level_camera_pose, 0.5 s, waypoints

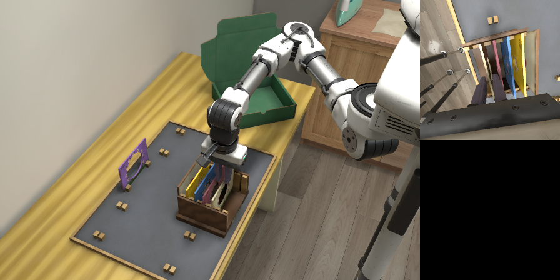R 39 905 802, 0 100 0, -90 0 43, 15. Base. Camera 1052, 0 69 72, 100 0 0
R510726450500600500410500543015 B500500500

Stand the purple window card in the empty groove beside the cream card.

R489715460500600500410500543040
